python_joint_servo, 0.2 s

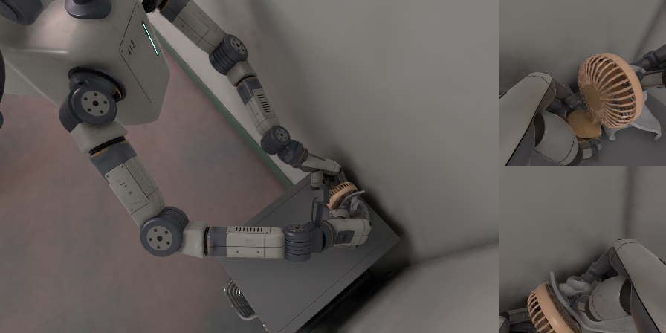R joints 44 44 -40 64 88 -40 19, 605 -231 76, 15 69 -71, 98 -22 0, 0, tips 15 36 125, 16 54 126, 6 45 63, -10 43 56, -22 42 51. L joints 47 -10 -73 49 164 38 -48, 567 -192 15, 34 -69 -63, -92 -39 -7, 21, tips 17 -22 124, 15 -71 125, 6 -45 63, -10 -43 56, -22 -41 51. Torso joints 377. Camera 440 -467 855, -12 38 -92, 99 13 -7
right.servo_j([0.772, 0.772, -0.694, 1.116, 1.541, -0.699, 0.324])
right.gripper.move(0.000)
right.move_thumb(0.015, 0.036, 0.125)
right.move_index(0.016, 0.054, 0.126)
right.move_middle(0.006, 0.045, 0.063)
right.move_ring(-0.010, 0.043, 0.056)
right.move_little(-0.022, 0.042, 0.051)
left.servo_j([0.822, -0.181, -1.282, 0.858, 2.858, 0.666, -0.838])
left.gripper.move(0.021)
left.move_thumb(0.017, -0.022, 0.124)
left.move_index(0.015, -0.071, 0.125)
left.move_middle(0.006, -0.045, 0.063)
left.move_ring(-0.010, -0.043, 0.056)
left.move_little(-0.022, -0.041, 0.051)
torso.move(0.377)

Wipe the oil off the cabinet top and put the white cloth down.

right.servo_j([0.792, 0.731, -0.702, 1.070, 1.532, -0.694, 0.310])
right.move_thumb(0.020, 0.079, 0.102)
right.move_index(0.025, 0.013, 0.100)
right.move_ring(-0.011, 0.043, 0.056)
left.servo_j([0.822, -0.185, -1.283, 0.849, 2.865, 0.663, -0.842])
left.gripper.move(0.006)
left.move_thumb(0.019, -0.056, 0.112)
left.move_index(0.020, -0.039, 0.113)
left.move_ring(-0.011, -0.043, 0.055)
left.move_little(-0.021, -0.041, 0.052)
